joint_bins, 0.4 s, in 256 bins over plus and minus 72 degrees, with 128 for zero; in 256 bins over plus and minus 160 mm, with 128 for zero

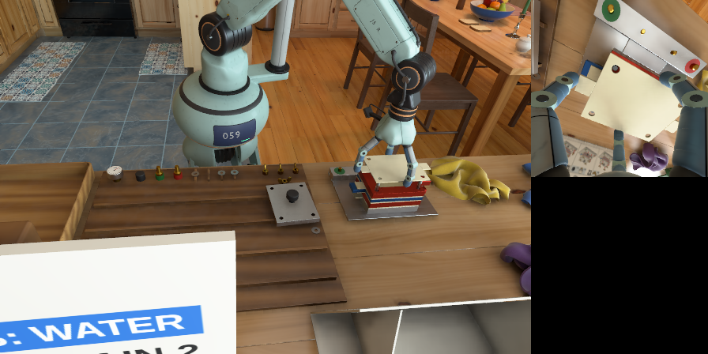R joints -28 36 89 -4 49 -43, 477 260 123, 0 1 -100, 28 96 1, 124, tips 0 -70 147, 61 34 147, -62 34 147. Torso joints 279. Base. Camera 1040 -329 681, -70 32 -63, 38 92 5

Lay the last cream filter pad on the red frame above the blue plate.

128 129 128 128 126 128 196 128 128 128 128 128 128 128 128 128 128 128 128 128
